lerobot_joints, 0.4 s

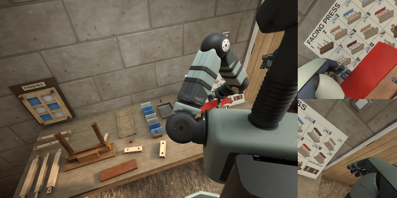R joints 146 28 39 96 47 -12 -25, 578 -209 326, 1 0 -100, 100 0 1, 81, tips 13 -10 103, 18 89 104, 3 90 105, -11 90 102. L joints 141 -15 44 115 53 -4 57, 458 44 178, 3 -1 -100, -86 -50 -2, 52, tips 13 -6 105, 20 -70 105, 5 -70 105, -8 -35 51. Torso joints 748. Base. Camera -283 197 779, 75 25 -61, 23 -97 -12
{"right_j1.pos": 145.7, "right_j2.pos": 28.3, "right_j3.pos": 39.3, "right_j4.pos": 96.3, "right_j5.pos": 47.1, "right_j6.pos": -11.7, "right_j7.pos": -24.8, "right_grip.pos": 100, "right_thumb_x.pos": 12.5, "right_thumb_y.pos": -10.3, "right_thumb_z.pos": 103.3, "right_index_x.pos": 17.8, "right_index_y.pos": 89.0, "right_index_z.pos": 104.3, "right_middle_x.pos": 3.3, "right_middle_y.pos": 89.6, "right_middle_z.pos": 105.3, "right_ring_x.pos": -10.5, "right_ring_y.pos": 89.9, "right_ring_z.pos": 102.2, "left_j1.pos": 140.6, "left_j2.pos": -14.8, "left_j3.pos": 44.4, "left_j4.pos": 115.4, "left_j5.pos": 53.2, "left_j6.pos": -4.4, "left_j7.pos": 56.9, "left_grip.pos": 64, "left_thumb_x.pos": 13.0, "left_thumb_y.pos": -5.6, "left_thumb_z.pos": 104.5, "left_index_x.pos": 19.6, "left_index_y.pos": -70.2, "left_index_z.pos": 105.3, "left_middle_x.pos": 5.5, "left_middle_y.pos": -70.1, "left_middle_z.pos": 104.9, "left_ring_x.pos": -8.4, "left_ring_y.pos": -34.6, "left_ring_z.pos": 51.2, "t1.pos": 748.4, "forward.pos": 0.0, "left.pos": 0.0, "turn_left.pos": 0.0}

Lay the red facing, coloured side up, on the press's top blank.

{"right_j1.pos": 145.8, "right_j2.pos": 28.3, "right_j3.pos": 39.3, "right_j4.pos": 96.3, "right_j5.pos": 47.1, "right_j6.pos": -11.7, "right_j7.pos": -24.8, "right_grip.pos": 100, "right_thumb_x.pos": 12.5, "right_thumb_y.pos": -10.3, "right_thumb_z.pos": 103.3, "right_index_x.pos": 17.8, "right_index_y.pos": 89.0, "right_index_z.pos": 104.3, "right_middle_x.pos": 3.3, "right_middle_y.pos": 89.6, "right_middle_z.pos": 105.3, "right_ring_x.pos": -10.6, "right_ring_y.pos": 89.9, "right_ring_z.pos": 102.2, "left_j1.pos": 136.6, "left_j2.pos": -13.3, "left_j3.pos": 46.0, "left_j4.pos": 115.2, "left_j5.pos": 56.9, "left_j6.pos": -0.9, "left_j7.pos": 56.9, "left_grip.pos": 46, "left_thumb_x.pos": 13.2, "left_thumb_y.pos": -9.9, "left_thumb_z.pos": 104.5, "left_index_x.pos": 19.3, "left_index_y.pos": -68.0, "left_index_z.pos": 105.2, "left_middle_x.pos": 5.5, "left_middle_y.pos": -68.6, "left_middle_z.pos": 105.3, "left_ring_x.pos": -8.4, "left_ring_y.pos": -34.6, "left_ring_z.pos": 51.1, "t1.pos": 748.6, "forward.pos": 0.0, "left.pos": 0.0, "turn_left.pos": 0.0}
